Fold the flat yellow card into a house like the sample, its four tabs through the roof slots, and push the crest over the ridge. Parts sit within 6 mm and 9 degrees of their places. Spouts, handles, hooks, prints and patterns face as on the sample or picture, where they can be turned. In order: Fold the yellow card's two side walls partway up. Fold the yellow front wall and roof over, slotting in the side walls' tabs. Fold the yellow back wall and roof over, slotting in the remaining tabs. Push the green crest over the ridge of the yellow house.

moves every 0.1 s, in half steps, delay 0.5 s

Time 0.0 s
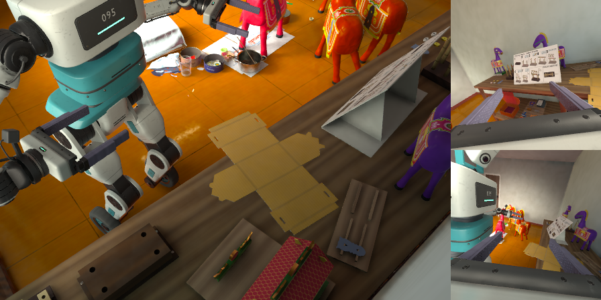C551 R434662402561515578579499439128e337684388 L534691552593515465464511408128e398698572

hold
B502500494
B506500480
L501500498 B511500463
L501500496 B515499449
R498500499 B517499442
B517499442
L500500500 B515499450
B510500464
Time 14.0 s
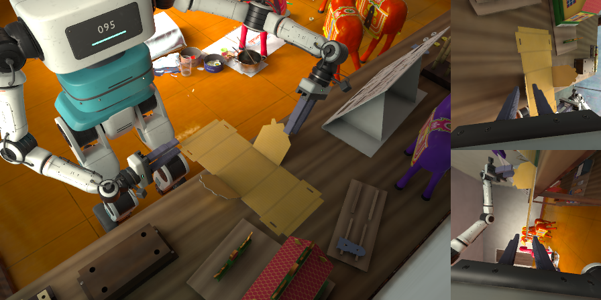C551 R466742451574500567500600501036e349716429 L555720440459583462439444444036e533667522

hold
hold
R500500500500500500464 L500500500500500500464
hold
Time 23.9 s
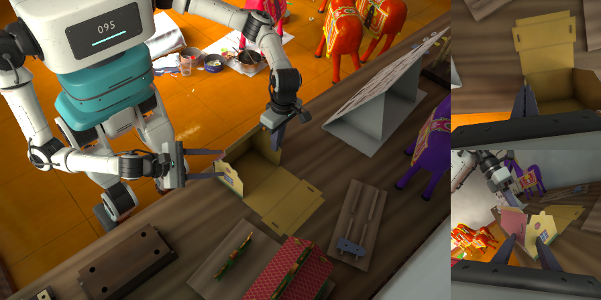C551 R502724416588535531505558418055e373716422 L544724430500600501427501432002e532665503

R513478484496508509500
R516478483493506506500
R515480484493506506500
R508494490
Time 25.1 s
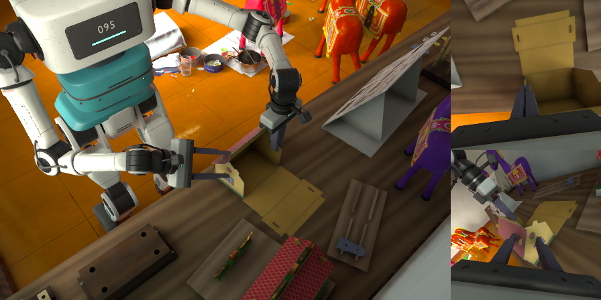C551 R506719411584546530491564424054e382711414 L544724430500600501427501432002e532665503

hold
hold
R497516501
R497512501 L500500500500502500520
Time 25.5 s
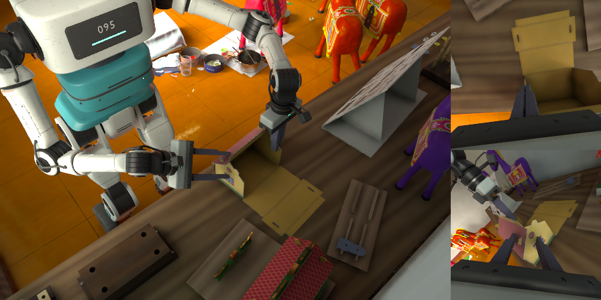C551 R506720411584545530492565424055e382712414 L544724430500600501427501432002e532665503

R497502501
R496494500
R483484495 L500500500
R471476491 L500498500
R464478488 L500492500496500499500
R465478486 L502480501495500496500
R464478488 L501462498490500492500
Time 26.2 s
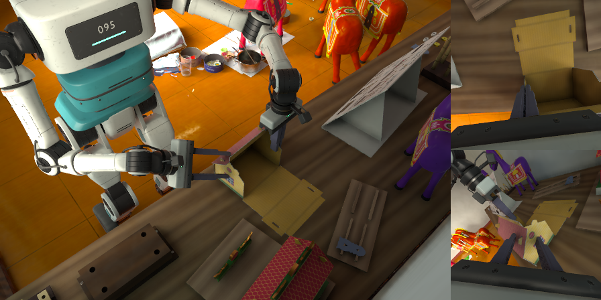C551 R506720411583547530491565424054e382712414 L544724430500600501427501432003e532665503

R464478488 L501444498487498489500
R466480489e480500496 L500426500483496484500
R470482490 L499418504481496482500
R479486494 L481430520481498482500
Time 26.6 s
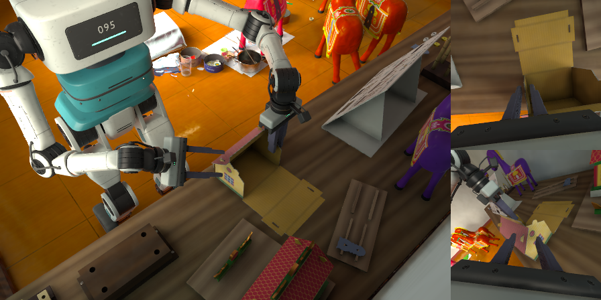C551 R501715409583548529490564424054e379711412 L543723430501600500427500432022e532665504

R487492495 L461454538484498485500
R494496498 L450480551487498489500
L446502554492500493500
L460526542500500500500
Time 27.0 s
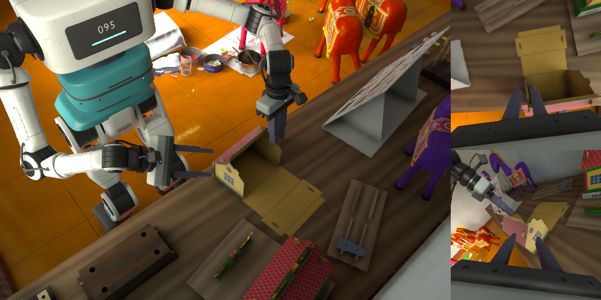C551 R493711406583548529490564424054e373711410 L544711429510599490428500431022e534661509

L478542523506500507500
L490540509508500507500
L497526501506500507500
L501512498
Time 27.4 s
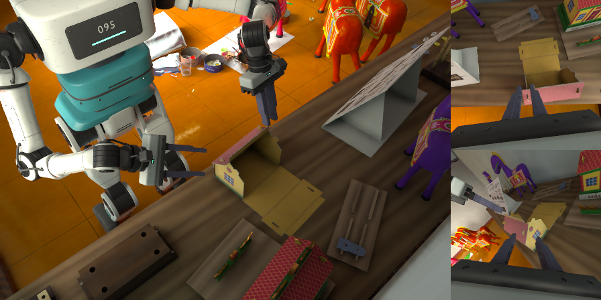C551 R489708405583548529490564424054e371711409 L536700437522595477429500430022e536659522

hold
hold
hold
L501510498
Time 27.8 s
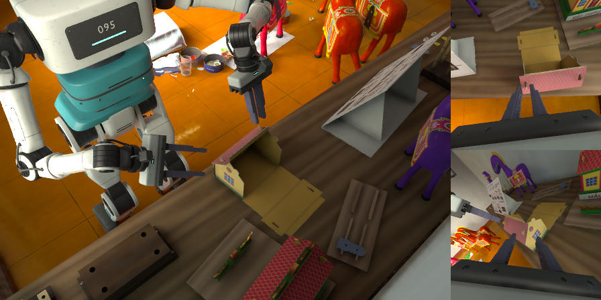C551 R489708405583548529490564424054e371711409 L531707443521595479429500430022e535661528

L503520497
L506524496
L506524496
L504516495
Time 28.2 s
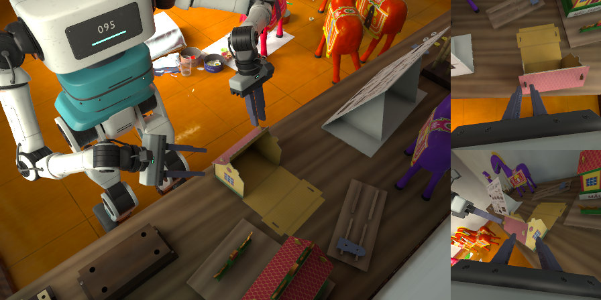C551 R489708405583548529490564424054e371711409 L531708443519596480429500430022e535661527

L501508498
L500502500
hold
L500498500500500500478
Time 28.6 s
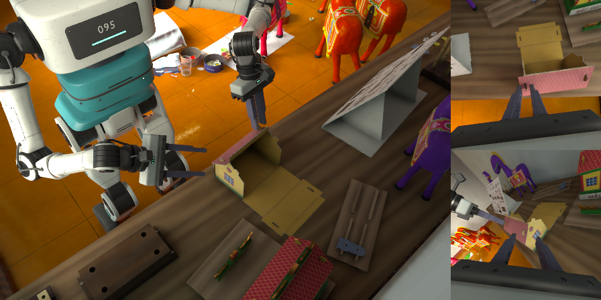C551 R489708405583548529490564424054e371711409 L531713442519596480429500430022e534662527

hold
L500500500
hold
hold
hold
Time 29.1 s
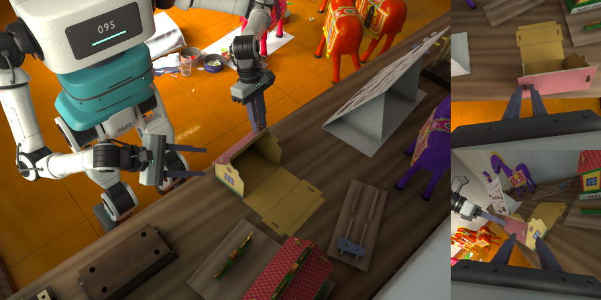C551 R489708405583548529490564424054e371711409 L532714442519596480429500430022e534663527

hold
hold
R501496487503502497482 L502500501497506497500
R500490472507502492500 L503498503492510493500
R503482449512502485500 L505496509484516487500
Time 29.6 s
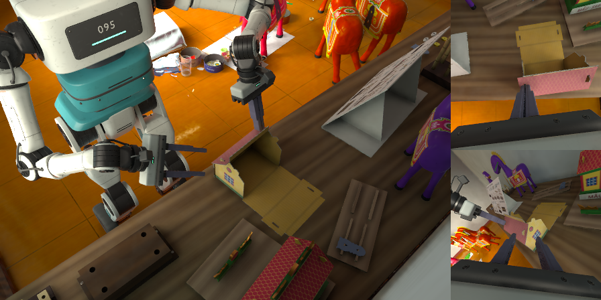C551 R489708405583548529490564424054e371711409 L532714442519596480429500430001e534663527

R508476426516504481500 L506496511479522483500
R521476409520506476500 L508496512475526481500
R536478404522508472500e543490494 L512498513475526481500
R553486409521508474500e565486494 L514502514474526483500
R566494416520508476500e578476488 L516504515474526485500
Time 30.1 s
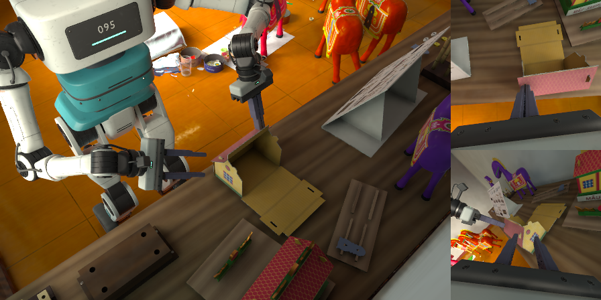C551 R489707401585543531492567427036e371711409 L532714442522594475425500434001e534663530

R569502429519506480500e581466485 L518504514473526487500
R566506442516506483500 L519504512472526489500
R550506462509506488500 L515504510477520493500
R530504479504504495500 L508502507486512497500
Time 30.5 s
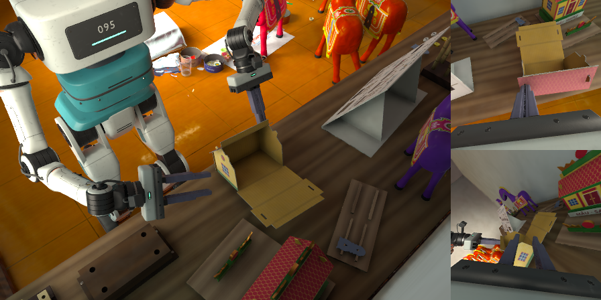C551 R497702379593518532505580440036e380708406 L535713446528582450412500452001e529655553

R514502491 L504500501494506498500
R505502498500502500500 L501500498498502499500
hold
R500500500
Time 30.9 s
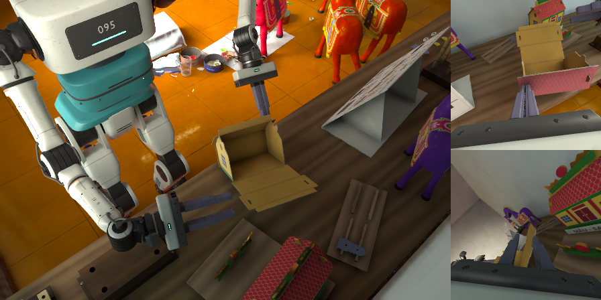C551 R509702366595502530514585449036e393701402 L539714448524570432406501467001e524645564

R502500501
R511504504
R524506510503500499500
R539504515 L500500500
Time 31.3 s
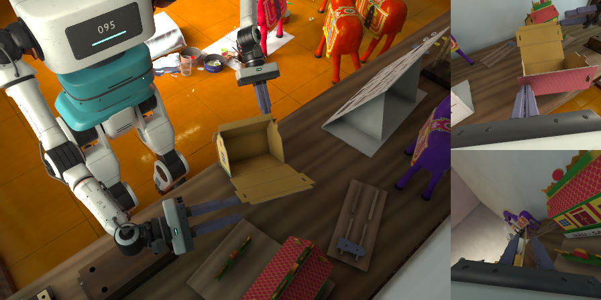C551 R512703364596500529515585450036e398698401 L539715449522566428404500471001e522641567

R549500517
R548500515
R537500510
R521500506
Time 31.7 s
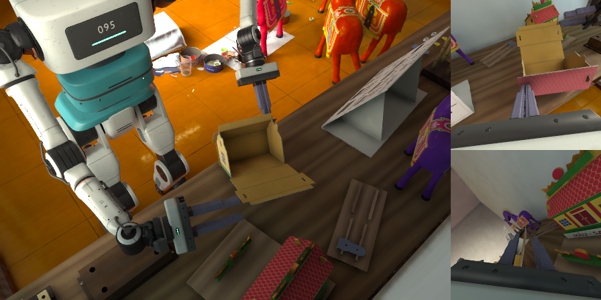C551 R514703365596500529515585450036e398698401 L539715449522566428404500471001e522642567

R510500502
hold
hold
R500500500500500500464
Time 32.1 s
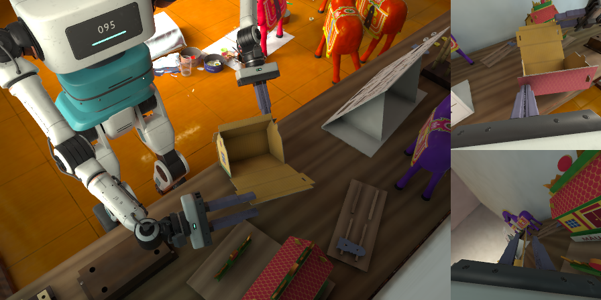C551 R524703368596499529516586451036e406693402 L539715449522566428404500471001e522642567

hold
hold
hold
hold
hold
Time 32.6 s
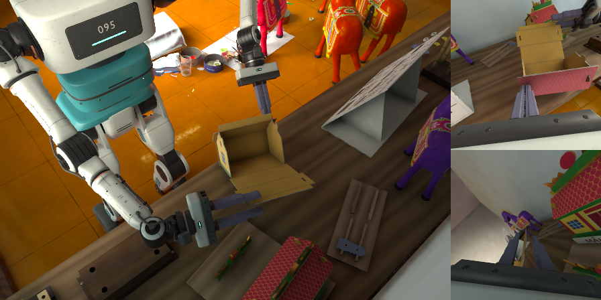C551 R526703369596499529515586451036e408691401 L539715449522566428404500471001e522642567

hold
hold
R499494504490500498500 L501498496504500501500
R498488510478500496500 L506498490509500504500
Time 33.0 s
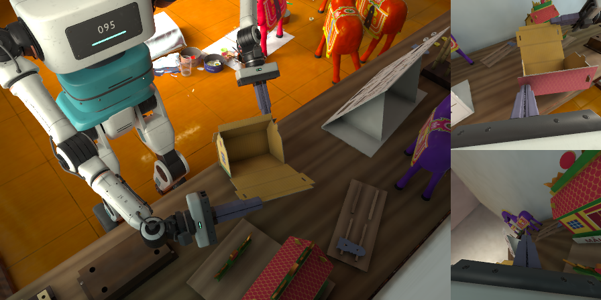C551 R526703369596499529515586451001e408691401 L539715449522566428404500471001e522642567

R494484519461500489500 L509496482517500505500
R493478529445498482500 L510494474527500508500
R488484541442498483500 L510494465532500511500
R485496548451498487500e478536534 L510496459536500512500
R484512552469498492500 L511500457538500513500
R485526554 L513506458536500512500
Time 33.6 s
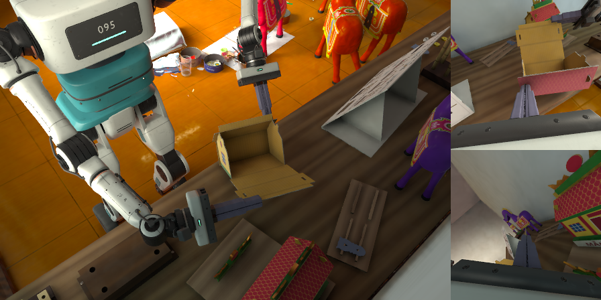C551 R526702370596500528516581444001e407693402 L540714448521569431404500471001e523643565

R483534558513496505500 L510508465529498509500
R485536559538496513500 L508508475519498506500
R487536555557496518500 L505508487510498502500
R490552548570496524500
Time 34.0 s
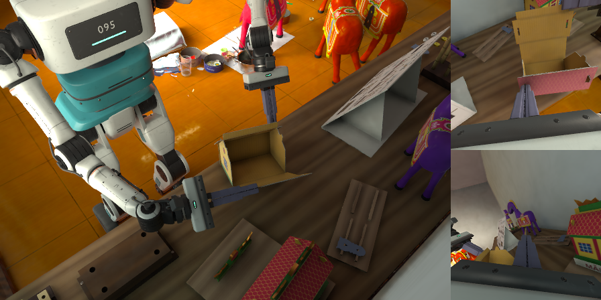C551 R523698378596500528524550417001e402701409 L542713441515586451404500471001e530656549

R493548534574496525500
R496524520567496522500e499506514
R496500522538496513500
R493478529507496503500
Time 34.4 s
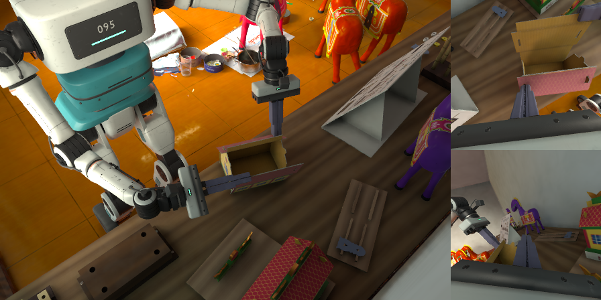C551 R520701389596498527523555420001e396708417 L544713434508596473404500471001e535662525

R491472533484498496500
R491476533473498493500
R493486527475498492500
R494496521479498494500
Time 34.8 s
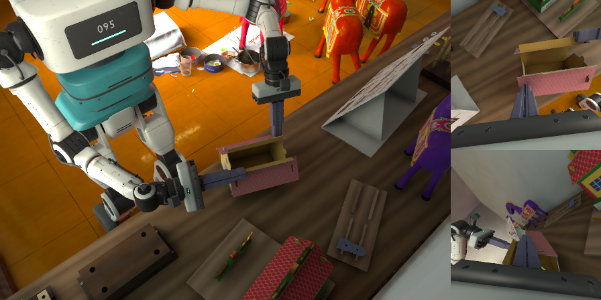C551 R517708396596499527513590458001e393711423 L544713433508596474404500471001e535662524

R494504519481498494500
R494506519483498493500
R495510517485498494500
R496510516486498497500
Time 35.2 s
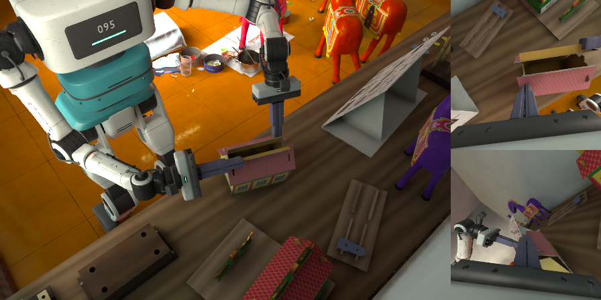C551 R516703403596500528514587452001e390714426 L544713433508596474404500471001e535662524

R497508512490500498500
R499506508494498498500
R500504504498498499500
hold
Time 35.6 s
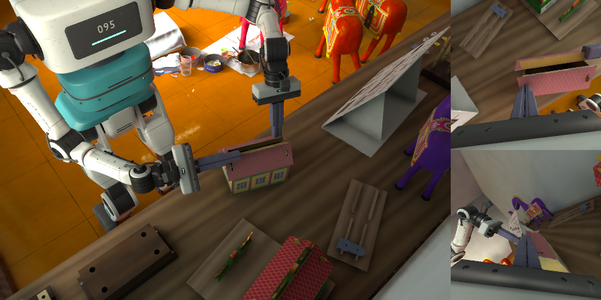C551 R514703407596500528518577439001e387715429 L544713433508596474404500471001e535662524

hold
R500504504497498501500
R500508506496498500500
R498514510494498498500
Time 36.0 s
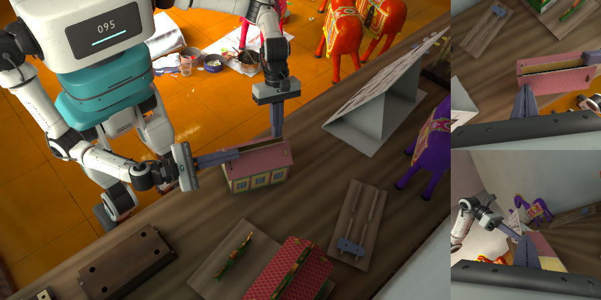C551 R513705410596499528520571433001e386716430 L544713433508596474404500471001e535662524

R497518512492498499500
R497518512493498502500
R496520509496498500500
hold
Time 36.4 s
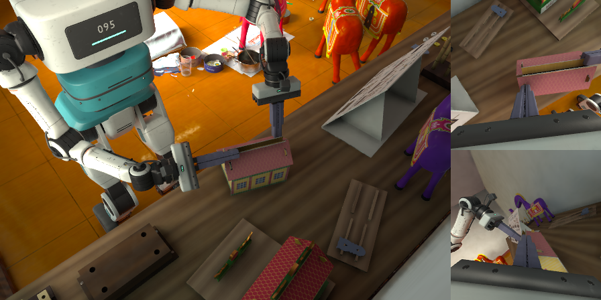C551 R513705410596500528520571432001e385716431 L544713433508596474404500471001e535662524

R499514504
hold
hold
R499510502
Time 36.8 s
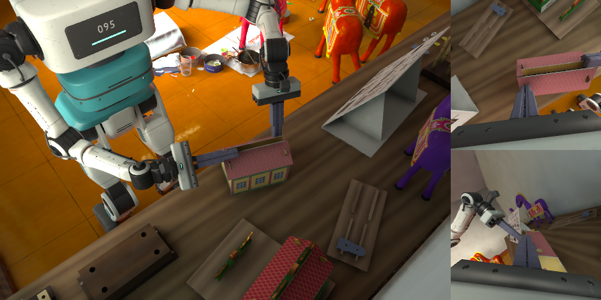C551 R513706412596499527521567428001e384716432 L544714433508596474404500471001e535662524

R500506500499496502512
hold
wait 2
R498500499
R490496494e497502501
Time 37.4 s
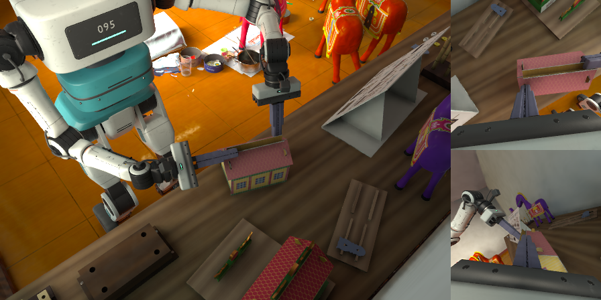C551 R513706412596499527521566428001e384716433 L544714433508596474404500472001e535662524

R479490487
R465482475499500502500
R452478464495496502527
R447486444478484511500
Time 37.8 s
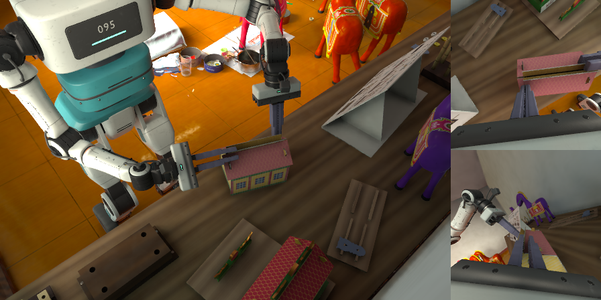C551 R513707412596499528522566428013e384716432 L544714433508596474404500472001e535662524

R448494425462472519500 L503506503500500500517
R452502416454466525500
R453508412448462527500e521422371
R454514409446460528500e531410385
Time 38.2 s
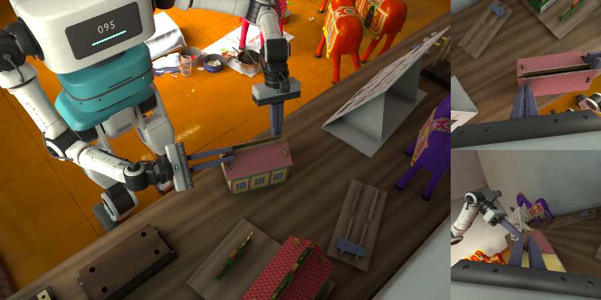C551 R507704409596501529522565428013e380717429 L544714433508596474404500472001e535662524

R453520406445460530500e535402402
R451530405445462530500
R450536405446462528500 L502502501
R450544403446462528500 L501494503
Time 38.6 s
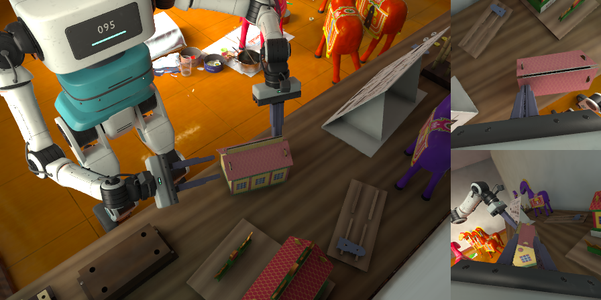C551 R497703395588521543528550418040e378709408 L544714433508596474404500472001e535662524

R454546404447464526500 L500480506
R462540422457470522500 L501460513
R474530447470480516500 L503446519500500500540
R487516473484490509500 L514446525500500500540
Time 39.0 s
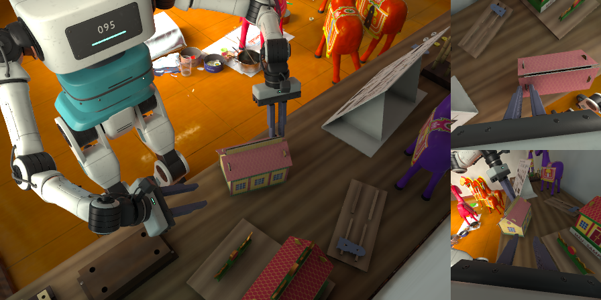C551 R486708374565558550546522414040e385688385 L544714433508596474404500472018e535663524

L526452532500500500540
L534458535500500500540
R500502500 L535466536502500501540
L528476526500500500529
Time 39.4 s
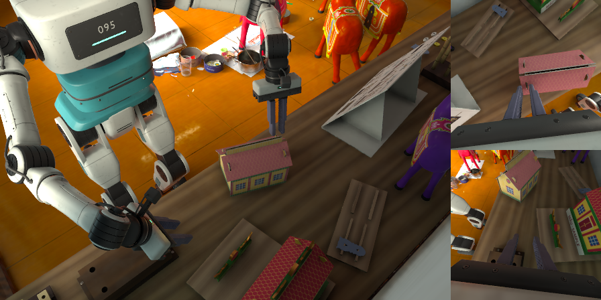C551 R475717354539584537566503425040e393671378 L544710435508596474404500471018e535661525

L519486516
L510494508
hold
hold
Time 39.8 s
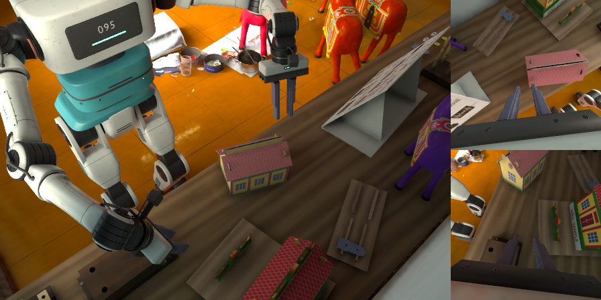C551 R474719351534588533570500428040e395669378 L549699441508596474404500471041e536656530

B501500501
B509500506
B524500515
B539501524
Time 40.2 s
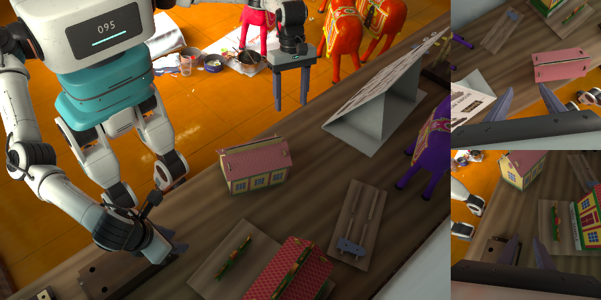C551 R474719351534588533569500428040e394669378 L554695445508596474404500471070e535654533

R505504498 L505504498 B546501528
L502502501 B543501526
B533501520
B517500511
R497498501 L497498501
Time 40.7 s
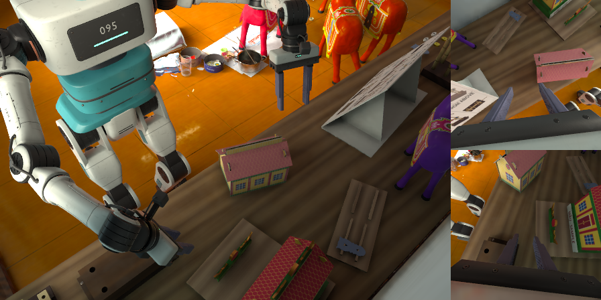C551 R479718349534588533571499429040e400669374 L557694445509596474405501469070e537654532

L496496500500500500500
hold
hold
hold
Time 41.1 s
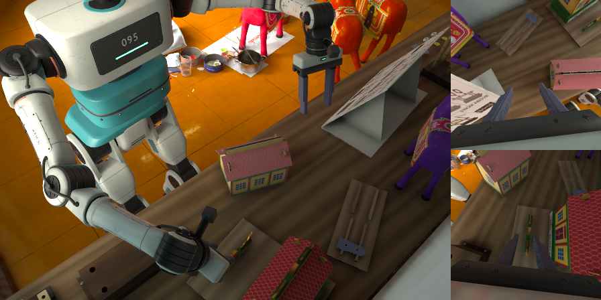C551 R503719341530588536576500435040e421669360 L573695443510596475407500462070e546654529

L500500500
hold
hold
R504514506
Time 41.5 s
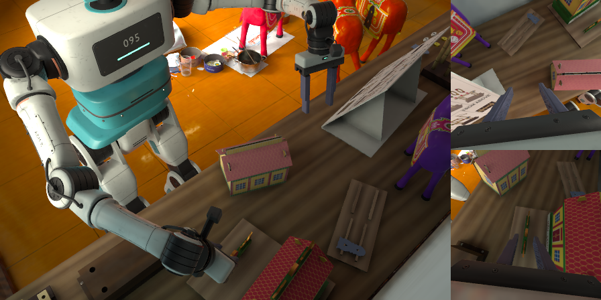C551 R504719341530588536576500436040e422669359 L573695443510596475408500462070e546654528

R510528513
R516544519
R518552524
R515544521
R512528513
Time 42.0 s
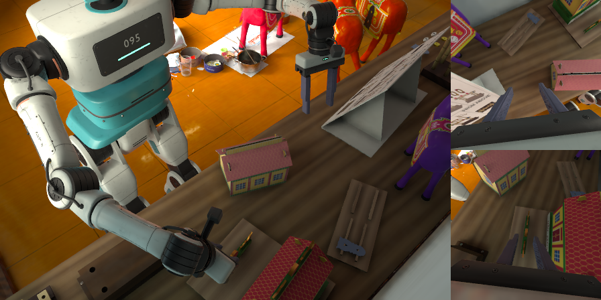C551 R504719341530588536576500435040e422669359 L573695443510596475408500462070e546654528

R506516507
R501508503
hold
R501500498
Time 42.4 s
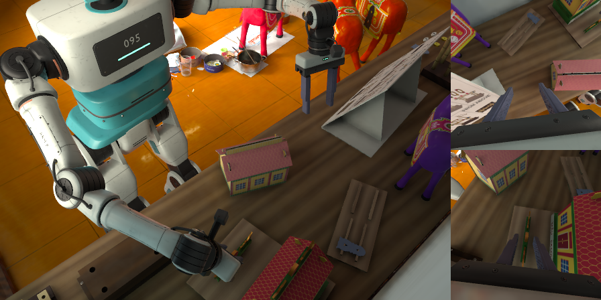C551 R507729346530588536576500436040e424672362 L573695443510596475408500462070e546654528

hold
R502500501500500500460
hold
hold
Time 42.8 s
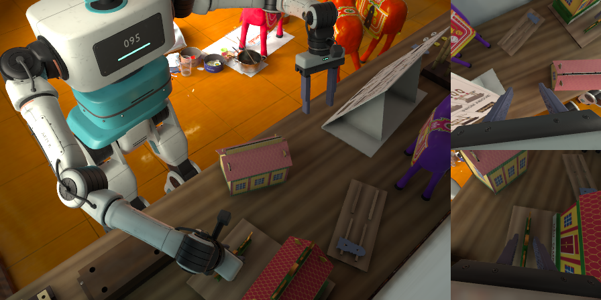C551 R508732347530588536576500436040e425674363 L573695443510596475408500462070e546654528

hold
hold
hold
hold
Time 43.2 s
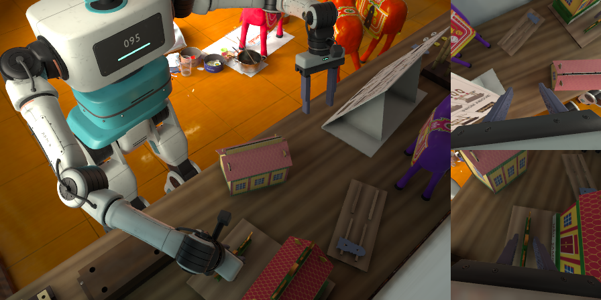C551 R509732347530588536576500436040e425674363 L573695443510596475408500462070e546654528

hold
hold
hold
R500492500
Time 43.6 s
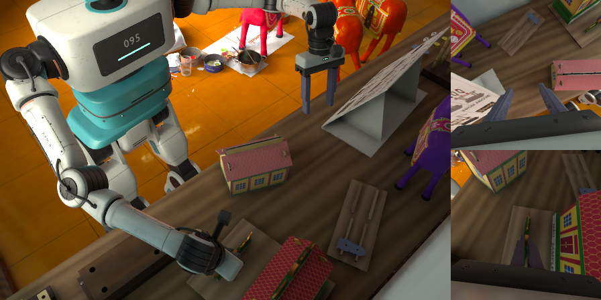C551 R509732347530588536576500435007e425674363 L573695443510596475408500462070e546654528

R500482500
R500460504500502500500
R503438514500504500500
R509412536500508500500
R514394557502512501500e491496494
R517390571502516501500e503494499
R520396581502518501500e511494504
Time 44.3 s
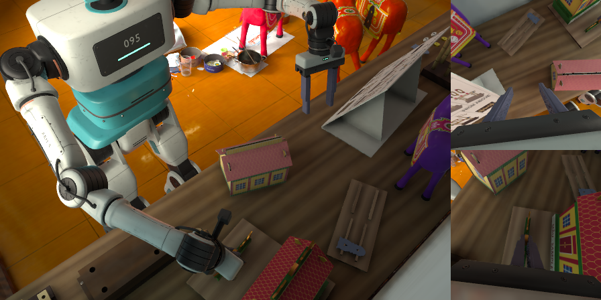C551 R509730347530588536576500435007e425673363 L573695443510596475408500462070e546654528

R522416597502520501500e519500512
R526436609502524501500e526506521
R530460620502528501500e531514530
R530480626502530501500e537518536
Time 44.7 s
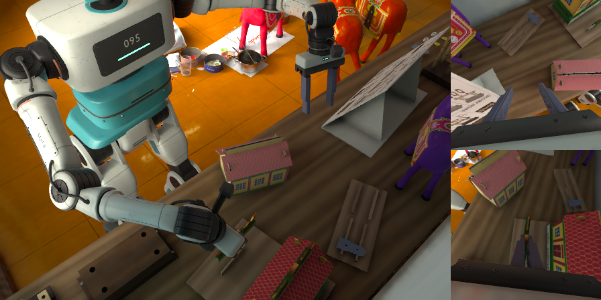C551 R511712354533588533572500431007e422672361 L573695443510596475408500462070e546654528

R532494627500530500500e542520545
R529500621501528498500e545516550
R525504605503526499500e539512548
R520506585503522499500e532500534
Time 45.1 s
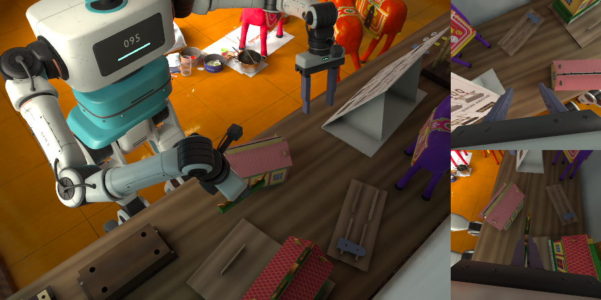C551 R516693375538588528560500420007e426672363 L573695443510596475408500462070e546654528

R514516563502516501500e519494516
R510524545500510500500e510500513
R507522526
R502518512
